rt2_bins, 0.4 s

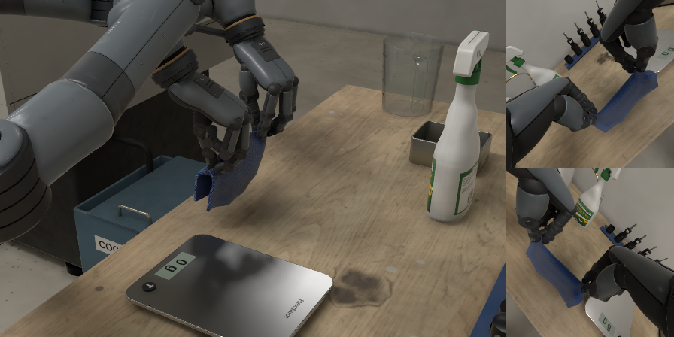R 478 -210 110, -5 5 -100, 88 -47 -6, 0, tips 16 35 124, 24 51 125, 6 49 124, -14 43 56. L 564 -107 109, -6 4 -100, -57 82 7, 0, tips 16 -38 124, 24 -53 126, 6 -55 125, -13 -48 121. Camera 323 -1056 536, 21 87 -45, 97 -24 -1

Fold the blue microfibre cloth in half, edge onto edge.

0 151 108 113 128 128 128 255 128 128 128 128 128 128 128 128 128 128 128 128 151 108 113 128 128 128 255 128 128 128 128 128 128 128 128 128 128 128 128
